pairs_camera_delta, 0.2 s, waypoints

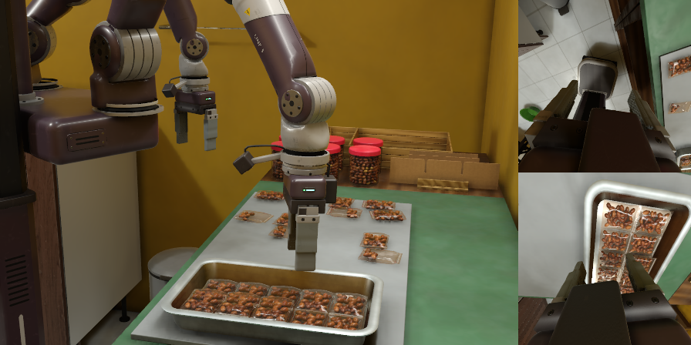R 62 117 959, -2 97 24, 8 24 -97, 75. L -150 -73 1539, -1 97 26, 70 19 -68, 94. Base. Camera 1248, 1 -97 -26

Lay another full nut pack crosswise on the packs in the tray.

R: position x=+35 y=-16 z=+62 rotation rx=+1.2 ry=-13.9 rz=-3.7 grip=-1 | L: position x=+0 y=+0 z=+0 rotation rx=-0.1 ry=+0.0 rz=-0.1 | base forward=+0 left=-1 turn_left=+0.0
